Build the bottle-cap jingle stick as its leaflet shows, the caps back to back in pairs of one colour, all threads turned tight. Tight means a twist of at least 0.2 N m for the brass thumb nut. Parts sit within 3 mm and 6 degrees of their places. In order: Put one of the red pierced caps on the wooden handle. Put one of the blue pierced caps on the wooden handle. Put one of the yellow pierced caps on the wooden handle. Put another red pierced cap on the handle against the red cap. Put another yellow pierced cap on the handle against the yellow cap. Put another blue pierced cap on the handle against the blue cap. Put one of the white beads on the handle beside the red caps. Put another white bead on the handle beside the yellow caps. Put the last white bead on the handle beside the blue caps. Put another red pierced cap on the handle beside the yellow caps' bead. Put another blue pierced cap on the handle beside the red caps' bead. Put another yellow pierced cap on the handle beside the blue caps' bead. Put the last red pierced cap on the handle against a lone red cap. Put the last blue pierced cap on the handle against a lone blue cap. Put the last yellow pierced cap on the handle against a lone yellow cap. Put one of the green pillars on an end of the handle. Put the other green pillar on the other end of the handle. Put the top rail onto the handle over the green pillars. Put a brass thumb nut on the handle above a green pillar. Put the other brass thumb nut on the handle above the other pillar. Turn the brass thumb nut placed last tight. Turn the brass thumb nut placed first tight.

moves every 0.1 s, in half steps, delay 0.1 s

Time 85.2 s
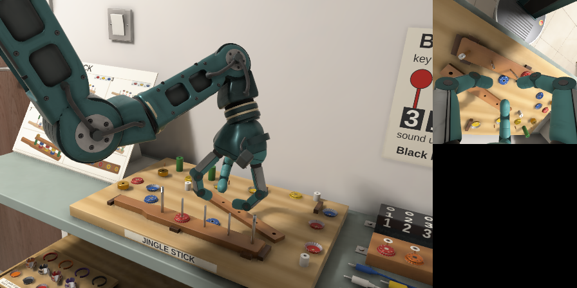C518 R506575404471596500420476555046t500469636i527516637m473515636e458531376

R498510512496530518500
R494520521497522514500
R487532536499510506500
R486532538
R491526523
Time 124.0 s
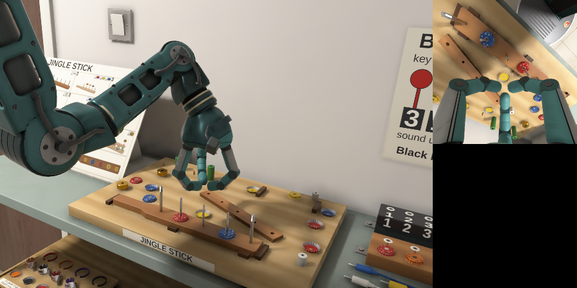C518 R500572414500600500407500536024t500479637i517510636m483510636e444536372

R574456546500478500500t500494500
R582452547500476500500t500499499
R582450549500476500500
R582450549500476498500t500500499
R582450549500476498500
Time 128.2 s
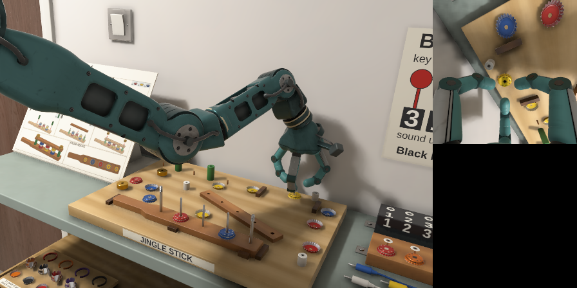C518 R550585443500600500401500487037t500473636i523513637m477514637e483542399

R509496498500502500500t500503500i497498500m503498500
R518492493500506500500t500505500i495497500m505497500
R533494488500514500500
R542502484500518500500t500501500i498499499m502499499
R542510484500518500500t500504498i494497496m506497496
R535514487502514500500t500499500i499499500m501499500
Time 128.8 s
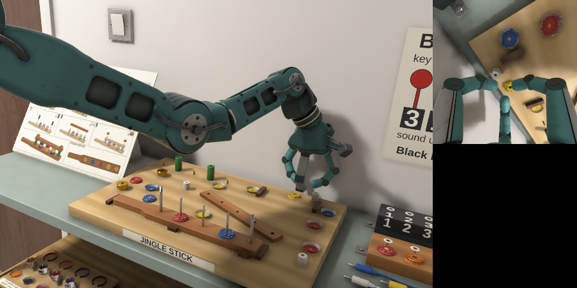C518 R557585440500600500400500497027t500477636i519511636m481511636e489534400

R520518494502508498500t500502498i496498498m504498498
R507520497500504498500t500499501i502501502m498501502
R500518500i502501501
R500512502
hold
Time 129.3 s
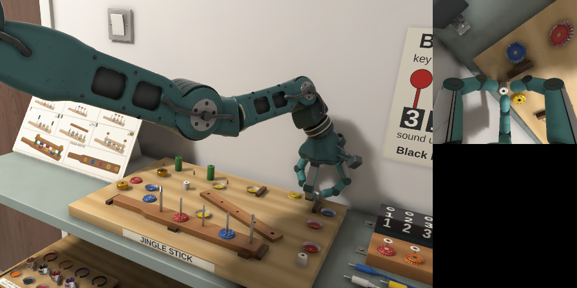C518 R561589439500600500400500503025t500478636i517510636m482510636e490531400

hold
hold
Rt500505500i496498500m504498500
hold
Rt500505500i496498500m504498500
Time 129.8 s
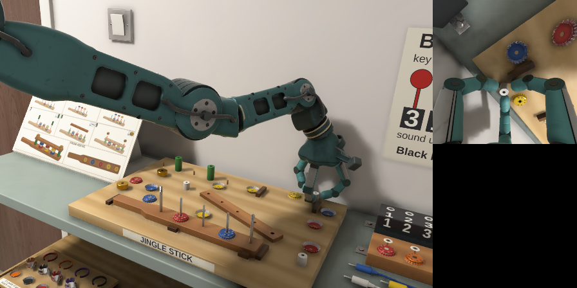C518 R561590439500600500400500502020t500482636i516509636m484509637e490531400

Rt500504500i496498500m504497500
Rt500504500i496498500m504498500
Rt500504500i496498500m504497500
Rt500502500i498499500m502499500
Rt500501498i497498497m503498497
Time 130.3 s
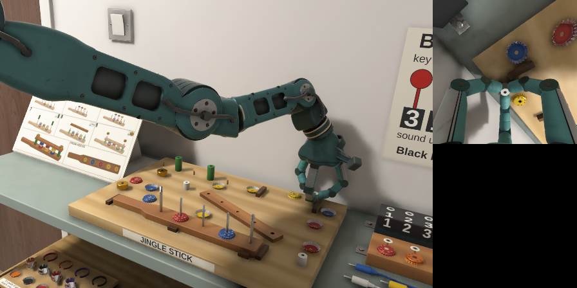C518 R561589439500600500400500502011t500486637i512507637m488507637e490531400

Rt500503497i494497495m506496495
Rt500505495i492495493m509495493
hold
R500498500t500505497i493496495m507496495
R494492499
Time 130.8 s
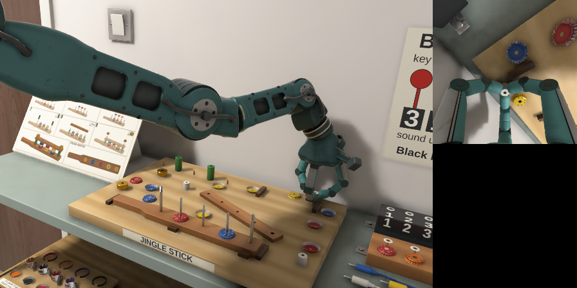C518 R561590439500600500400500503010t500486635i512507635m489506636e490531400

R486484497500498500500
R469484494500492500500
R447488489500488500500
R433494487500486500500
R433498489500484502500
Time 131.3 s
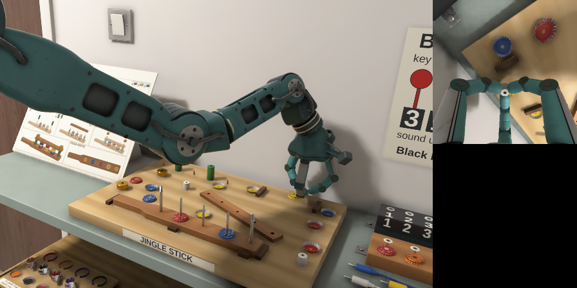C518 R551586437501600501400501495010t500487635i512507635m489506636e483546396

R445504489500486502500
R461510492500490502500
R476514495500494500500
R488514500
R496510501
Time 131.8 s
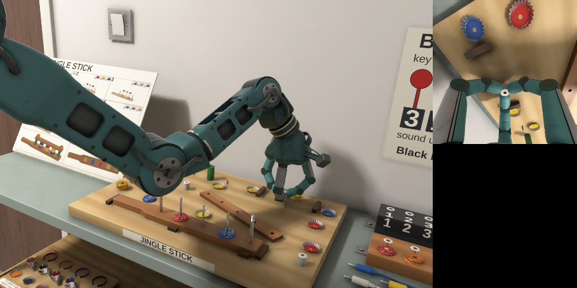C518 R541589435500600501401501487010t500487635i512507635m489506636e476555393

R500506500500500502500
hold
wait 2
R500500500
R500502500
hold
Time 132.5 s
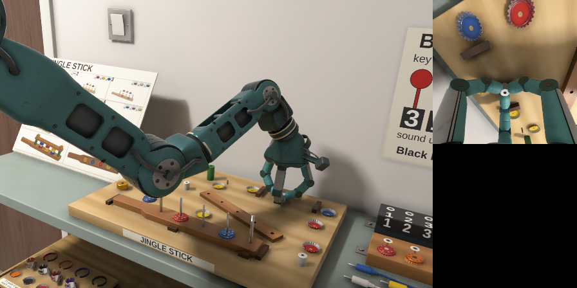C518 R541590435500600500401500487010t500487635i512507635m489506636e476555393

R500502500
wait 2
Rt500503498i495496497m506497496
Rt500501500i498499499m502499499
Rt500499500i501500500m499500500
Rt500499500i501501500m499501500
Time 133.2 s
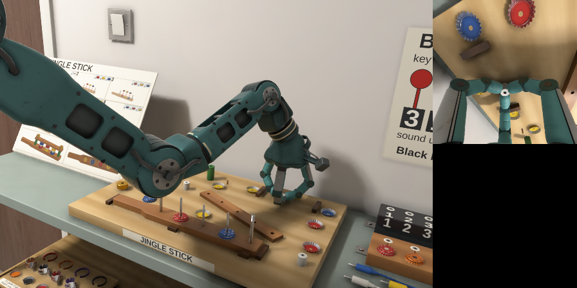C518 R541590435500600500401500487010t500486636i512507636m489507636e476555393

Rt500498500i502501500m498501500
Rt500497500i502501500m498501500
Rt500494500i505503500m494503500
Rt500489501i509505500m490506500
Rt500491501
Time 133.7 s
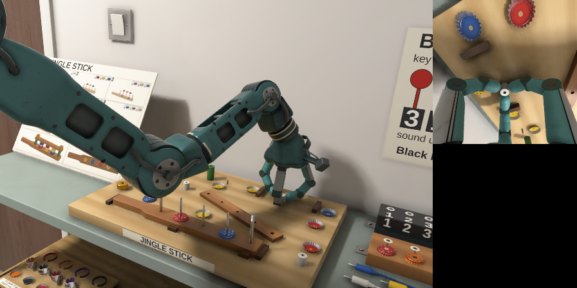C518 R541590435500600500401500487023t500479636i517510636m483510636e476555393

Ri506503501
Rt500498500
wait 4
R500498500
R500496500
R500492500
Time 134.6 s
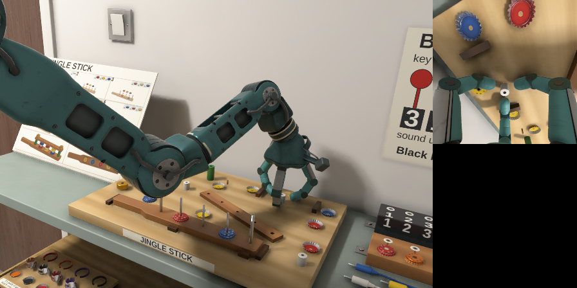C518 R541590435500600500401500487036t500473636i523513636m477513636e476555393

R500488500
R500482500
R504478503
R516480513
R528484524
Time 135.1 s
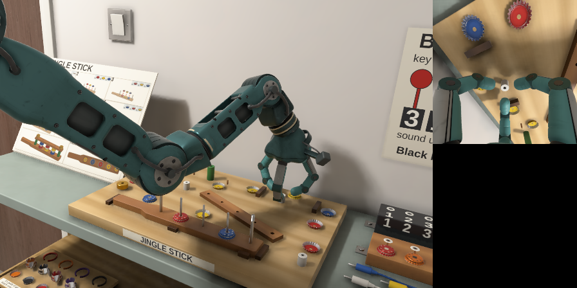C518 R542586436500600500401500487036t500473636i523513636m477513636e478552395

R535492529
R533498529
R522504521
R512506511
R505506503
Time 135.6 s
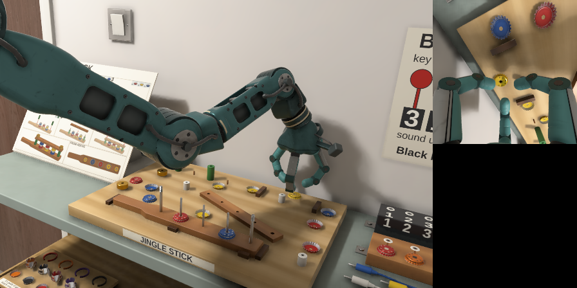C518 R549585442499600500401499487036t500473636i523513636m477513636e483543399

R504502503
hold
hold
hold
R500510500
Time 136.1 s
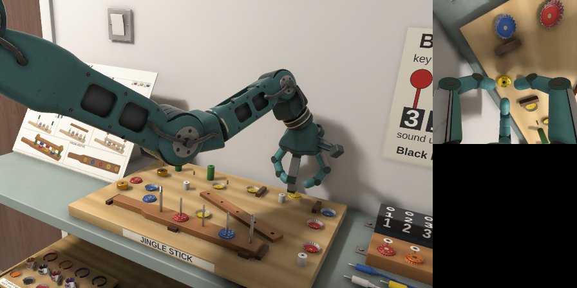C518 R550585443500600500401500487036t500473636i523513636m477513636e483543399

R502520500
R502526500
R502524500
R500518500
R500510500
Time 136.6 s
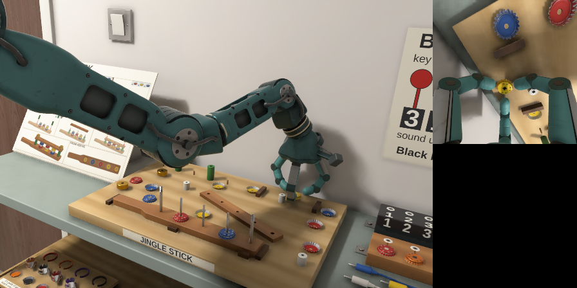C518 R550591443499600500401499487036t500473636i523513636m477513636e483544398

hold
hold
Rt500504500i498499500m502499500
Rt500506500i496498500m504498500
Rt500506500
Rt500504500i496498500m504498500
